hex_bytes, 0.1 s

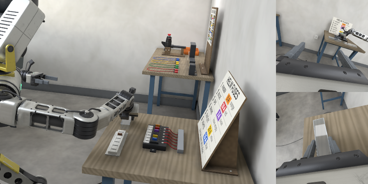R -13 549 1342, 6 70 72, 100 1 -8, 43. L -457 467 1608, 99 7 -14, -13 -8 -99, 110. Base. Camera 572, 2 30 95, 100 -7 0

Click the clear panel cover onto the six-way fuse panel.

800800800800800800BBB800800800800800800000800800800
